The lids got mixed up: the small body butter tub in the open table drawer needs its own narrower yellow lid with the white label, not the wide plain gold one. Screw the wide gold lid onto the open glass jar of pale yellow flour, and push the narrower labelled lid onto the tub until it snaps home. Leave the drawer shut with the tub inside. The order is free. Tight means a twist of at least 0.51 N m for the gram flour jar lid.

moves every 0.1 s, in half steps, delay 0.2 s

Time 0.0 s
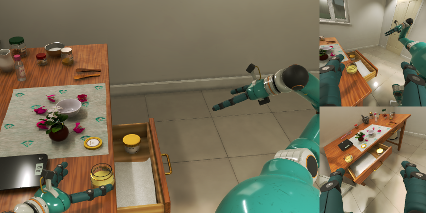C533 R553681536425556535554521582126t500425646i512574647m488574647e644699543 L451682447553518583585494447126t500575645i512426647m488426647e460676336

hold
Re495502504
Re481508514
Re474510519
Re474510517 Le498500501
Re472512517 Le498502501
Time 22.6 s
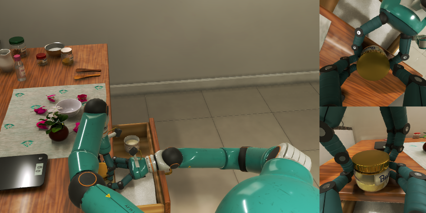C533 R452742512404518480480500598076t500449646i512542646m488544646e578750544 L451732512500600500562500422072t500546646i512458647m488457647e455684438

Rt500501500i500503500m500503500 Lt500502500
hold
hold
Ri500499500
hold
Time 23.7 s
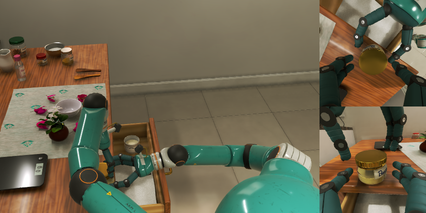C533 R459739513404519481481500598090t500445646i512553646m488553646e582749546 L451725511500600500562500422088t500553646i512448647m488448647e455681438

R535464543501520477500t500511500i500490500m500491500 L484418463522484510500
R510470545500522473500t500501500i500498500m500499500 L480434456524480509500
R498472547499524471500t500508500i500493500m500493500 L480442456526480509500
R492472549500526473500t500497500i500503500m500502500 L481446454528480508500
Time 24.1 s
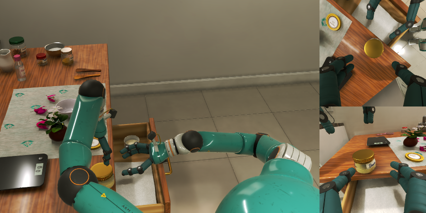C533 R470732522406532492493502600077t500453646i512546647m488547647e591741552 L448707505493599513569514429088t500553646i512448647m488448647e452671428

R486472549500526473500 L481446454530480507500
R477474547500526473500 L481446454530480507500
R471474547502524472500 L482448455527482506500
R459474551502524472500 L480448456528482504500
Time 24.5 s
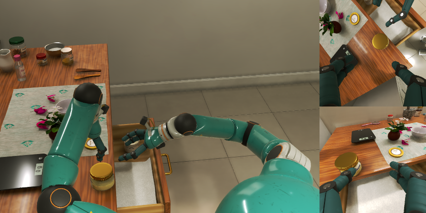C533 R467726534416553511515503599080t500451646i512548647m488548647e577728556 L443693494482592535578535448088t500553646i512448647m488448647e444666405

R449476552500526473500 L483452459526484502500
R441476552500526473500 L486464469520488502500
R437478554500524475500 L492478482513494502500
R433492555501524477500 L496490493
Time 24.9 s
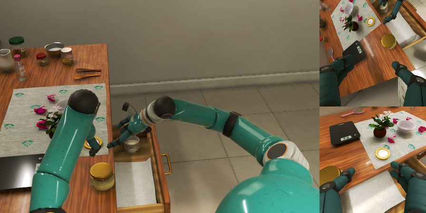C533 R457722546433570525533498594081t500450646i512549647m488549647e558717554 L439683486475583549582545465088t500553646i512448647m488448647e443666391

R433510553502522479500 L499498496502498499500
R444534543502514487500
R459550530503506495500
R474546519502502499500 L501500502
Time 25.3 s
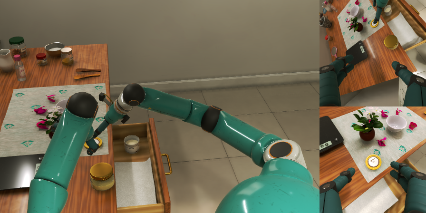C533 R445722556448579533545492589081t500450646i512549647m488549647e544709548 L438682485474582551583546468088t500553646i512448647m488448647e443666389

R487530511
R495516504
R498506501
hold
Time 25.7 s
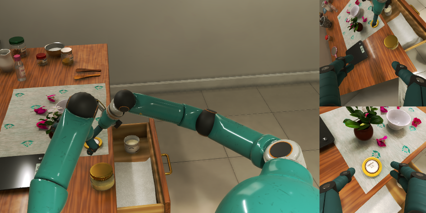C533 R440731559450579535546490588081t500450646i512549647m488549647e540710545 L438682485474582551583546468088t500553646i512448647m488448647e443666389

hold
R491518505t500503500i500498500m500499500
R481536512t500507500i500496500m500496500
R477544514t500502500i500499500m500499500
R481538512t500504500i500497500m500497500
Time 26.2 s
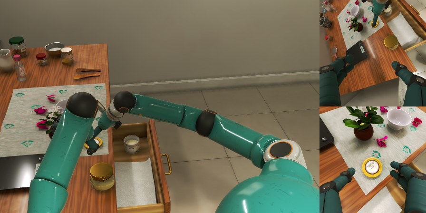C533 R440732560450579535546490588081t500451646i512548647m488549647e540711544 L439681485474582551583546468088t500553646i512448647m488448647e443666389

R486534509t500497500i500501500m500501500
R490528507
R493522504m500501500
R498514501
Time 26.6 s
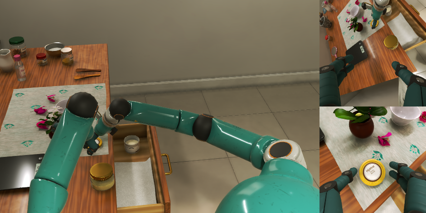C533 R435742563450579535546490588075t500454646i512546647m488546647e537714542 L439682485474582551583546468088t500553646i512448647m488448647e443666389

R500510500
hold
hold
R500504500
